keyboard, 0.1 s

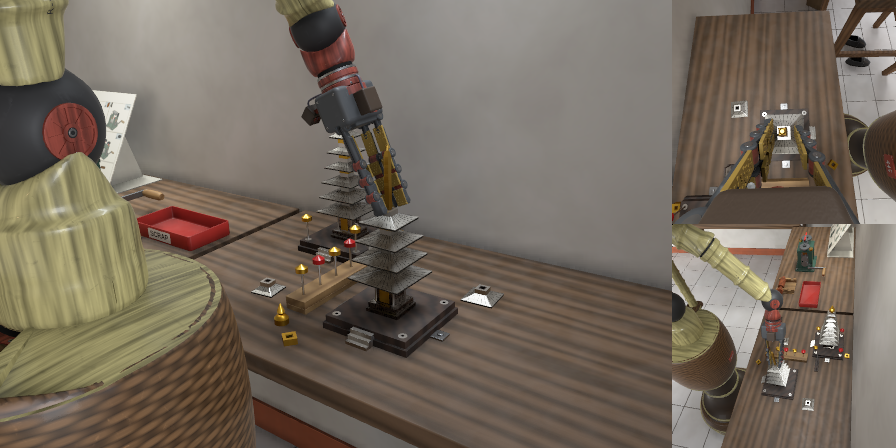R 60 303 904, 32 91 -26, -62 0 -79, 32. Base. Camera 514, -2 35 94, 100 5 0

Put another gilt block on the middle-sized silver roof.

> a8 r4 w6
